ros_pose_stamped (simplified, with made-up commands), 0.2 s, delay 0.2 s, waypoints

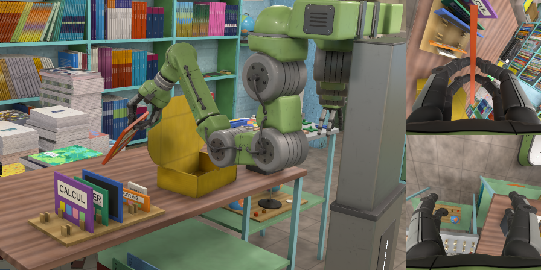R 276 -784 162, 0 0 -100, 0 100 0, 126, tips 18 -74 147, 18 74 147, -18 74 147, -18 -74 147. L 567 109 300, 56 9 -82, 77 31 56, 3, tips 18 8 146, 18 -11 146, -18 -10 146, -18 8 146. Base. Camera -453 1320 675, 52 -81 -25, -83 -55 4
right_pose: {position: {x: 0.2758, y: -0.7842, z: 0.1623}, orientation: {x: 0.000, y: -1.000, z: -0.001, w: 0.001}}
right_gripper: {position: 0.1261}
right_thumb: {thumb_x: 0.0184, thumb_y: -0.0738, thumb_z: 0.1467}
right_index: {index_x: 0.0184, index_y: 0.0736, index_z: 0.1467}
right_middle: {middle_x: -0.0184, middle_y: 0.0736, middle_z: 0.1467}
right_ring: {ring_x: -0.0184, ring_y: -0.0736, ring_z: 0.1467}
left_pose: {position: {x: 0.5674, y: 0.1092, z: 0.2997}, orientation: {x: 0.550, y: 0.780, z: 0.210, w: 0.213}}
left_gripper: {position: 0.0026}
left_thumb: {thumb_x: 0.0184, thumb_y: 0.0081, thumb_z: 0.1462}
left_index: {index_x: 0.0184, index_y: -0.0105, index_z: 0.1462}
left_middle: {middle_x: -0.0184, middle_y: -0.0103, middle_z: 0.1461}
left_ring: {ring_x: -0.0184, ring_y: 0.0084, ring_z: 0.1462}
base: {forward: 0.0000, left: 0.0000, turn_left: 0.000}

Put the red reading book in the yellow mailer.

right_pose: {position: {x: 0.2758, y: -0.7831, z: 0.1632}, orientation: {x: 0.000, y: -1.000, z: -0.001, w: 0.000}}
left_pose: {position: {x: 0.5345, y: 0.0265, z: 0.2543}, orientation: {x: 0.639, y: 0.681, z: 0.251, w: 0.256}}
left_gripper: {position: 0.0005}
left_thumb: {thumb_x: 0.0184, thumb_y: -0.0136, thumb_z: 0.1343}
left_index: {index_x: 0.0184, index_y: 0.0212, index_z: 0.1268}
left_middle: {middle_x: -0.0184, middle_y: 0.0212, middle_z: 0.1268}
left_ring: {ring_x: -0.0184, ring_y: -0.0213, ring_z: 0.1274}
base: {forward: -0.0001, left: -0.0005, turn_left: 0.000}
